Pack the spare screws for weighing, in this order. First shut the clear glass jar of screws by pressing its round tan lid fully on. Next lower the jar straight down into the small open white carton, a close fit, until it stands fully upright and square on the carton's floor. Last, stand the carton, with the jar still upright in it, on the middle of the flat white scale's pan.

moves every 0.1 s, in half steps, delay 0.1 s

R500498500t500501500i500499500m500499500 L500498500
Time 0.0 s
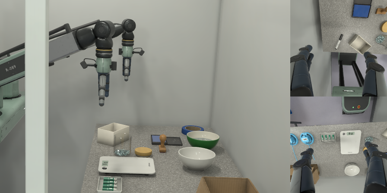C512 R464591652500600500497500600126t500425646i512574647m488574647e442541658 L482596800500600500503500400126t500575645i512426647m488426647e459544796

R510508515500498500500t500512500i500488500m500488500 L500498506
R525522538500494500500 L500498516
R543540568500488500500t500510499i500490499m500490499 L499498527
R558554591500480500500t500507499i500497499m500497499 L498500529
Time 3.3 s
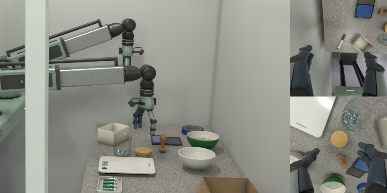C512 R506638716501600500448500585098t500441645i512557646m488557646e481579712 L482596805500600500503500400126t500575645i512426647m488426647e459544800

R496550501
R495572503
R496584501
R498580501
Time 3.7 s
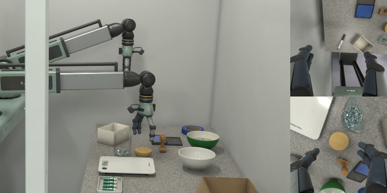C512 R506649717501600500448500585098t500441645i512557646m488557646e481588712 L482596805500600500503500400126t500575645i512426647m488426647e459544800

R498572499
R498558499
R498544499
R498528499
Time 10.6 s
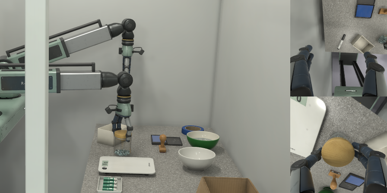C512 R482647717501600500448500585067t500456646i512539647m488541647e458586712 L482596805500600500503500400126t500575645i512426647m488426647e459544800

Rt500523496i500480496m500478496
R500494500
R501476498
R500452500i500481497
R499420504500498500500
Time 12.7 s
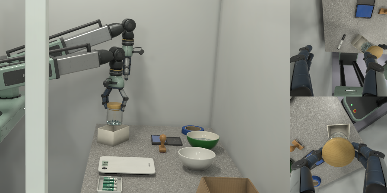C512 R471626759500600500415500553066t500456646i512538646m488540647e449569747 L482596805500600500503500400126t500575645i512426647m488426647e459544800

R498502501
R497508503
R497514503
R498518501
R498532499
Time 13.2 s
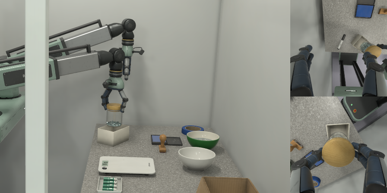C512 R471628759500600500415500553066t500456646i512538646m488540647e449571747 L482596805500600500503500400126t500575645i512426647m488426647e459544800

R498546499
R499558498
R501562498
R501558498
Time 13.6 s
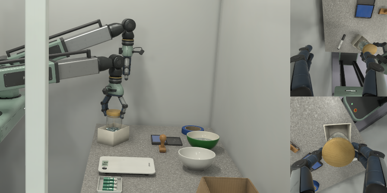C512 R471638759500600500415500553066t500456646i512538646m488540647e449579747 L482596805500600500503500400126t500575645i512426647m488426647e459544800

R500550500
R498536499
R498526499
hold
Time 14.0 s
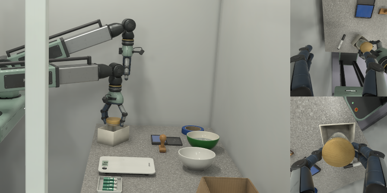C512 R471646759500600500415500553066t500456646i512538646m488540647e449585747 L482596805500600500503500400126t500575645i512426647m488426647e459544800

R500504500
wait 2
Rt500512499i500491499m500490499
R501496498t500501500i500500501m500500501
Rt500498500i500502500m500502500
R501500498t500496500i500504500m500504500
R500514500t500490500i500513499m500511499
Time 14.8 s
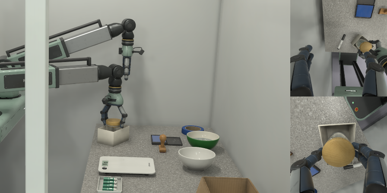C512 R471646759500600500415500553070t500454646i512541647m488542647e449585747 L482596805500600500503500400126t500575645i512426647m488426647e459544800

R498530499t500481500i500525499m500523499
R498540499t500486500i500520500m500519500
R498538499t500491500i500511500m500511500
R500526500
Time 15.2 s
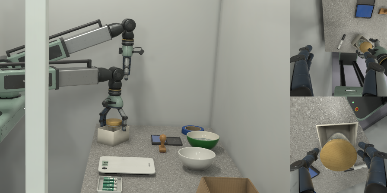C512 R471651759500600500415500553108t500438646i512562647m488562647e449590747 L482596805500600500503500400126t500575645i512426647m488426647e459544800

hold
hold
hold
hold
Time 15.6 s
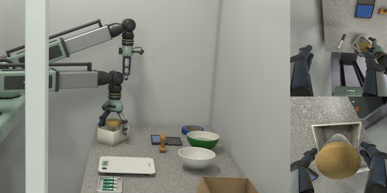C512 R471654760500600500415500553110t500436646i512563647m488563647e449592747 L482596805500600500503500400126t500575645i512426647m488426647e459544800

hold
Rt500512500i500489500m500489500
hold
Ri500489500m500489500
Rt500505500i500489500m500489500
Rt500493500i500489500m500489500
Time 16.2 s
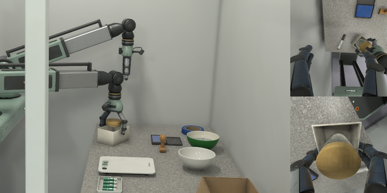C512 R471653760500600500415500553088t500447646i512551647m488551647e449592747 L482596805500600500503500400126t500575645i512426647m488426647e459544800

Rt500495500i500499500m500499500
Rt500503501i500499500m500499500
Rt500511501i500495500m500495500
R499484498t500518500i500488500m500488500
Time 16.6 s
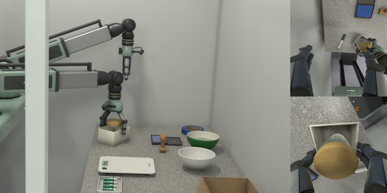C512 R471653759500600500415500553087t500444646i512548647m488548647e449592747 L482596805500600500503500400126t500575645i512426647m488426647e459544800

R499460496i500487499m500487499
R505436476501506498500i500486499m500486499
R513422447501514498500
R522432413500524500500i500487499
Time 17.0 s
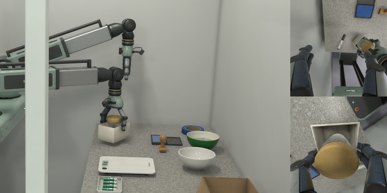C512 R471646756501600500417501556083t500446646i512546647m488547647e449585744 L482596805500600500503500400126t500575645i512426647m488426647e459544800

R529456388500534500500
R533478376500542500500
R533492376500548500500
R531494380500550500500
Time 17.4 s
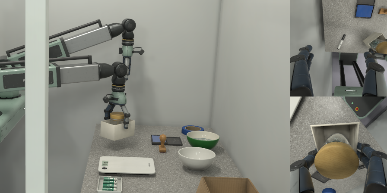C512 R477641737500600500431500573083t500446646i512546647m488546647e453581728 L482596805500600500503500400126t500575645i512426647m488426647e459544800

R530496384500550500500
R527496387500548500500
R527496387498548499500
R527496387498550499500
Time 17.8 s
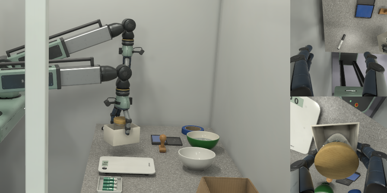C512 R482640718500600501455500589083t500446646i512546647m488546647e457581712 L482596805500600500503500400126t500575645i512426647m488426647e459544800

R530496384498550499500
R531496380500548500500
R533496374500546500500
R533500376500542500500
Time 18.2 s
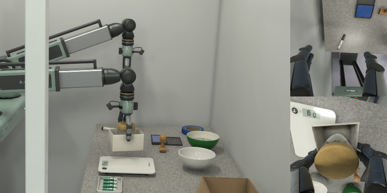C512 R487640698500600500482500598083t500446646i512546647m488546647e462581696 L482596805500600500503500400126t500575645i512426647m488426647e459544800

R530504384498534499500
R526510401498522499500
R521516419
R514514444
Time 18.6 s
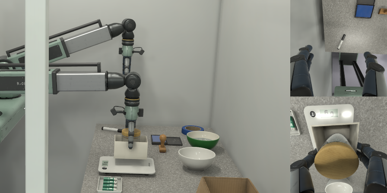C512 R492642680500600500497500600083t500446646i512546647m488546647e467583681 L482596805500600500503500400126t500575645i512426647m488426647e459544800

R507508469
hold
hold
hold
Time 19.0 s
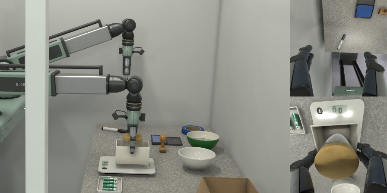C512 R493644676500600500498500600083t500446646i512546647m488546647e468584678 L482596805500600500503500400126t500575645i512426647m488426647e459544800

hold
hold
R499496502
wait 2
R496510505
R496522507
R496528507
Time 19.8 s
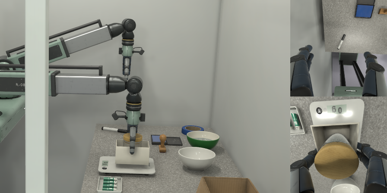C512 R493646677500600500498500600083t500446646i512546647m488546647e468585679 L482596805500600500503500400126t500575645i512426647m488426647e459544800

R499524504
R498514501
hold
hold
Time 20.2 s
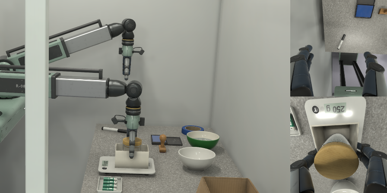C512 R493649677500600500497500600083t500446646i512546647m488546647e467588679 L482596805500600500503500400126t500575645i512426647m488426647e459544800

hold
R500500500t500508500i500494500m500494500
R500498500t500500501i500500501m500500501
Rt500498500i500502500m500502500
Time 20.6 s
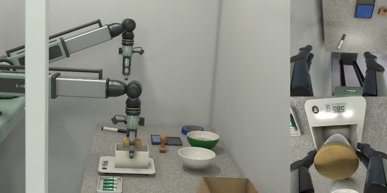C512 R493649677500600500497500600085t500445646i512547647m488547647e467588679 L482596805500600500503500400126t500575645i512426647m488426647e459544800

R500496500t500496500i500504500m500504500
R500494500t500491499i500512499m500512499
R500488500t500485499i500519500m500518500
R498464499t500491500i500515500m500515500
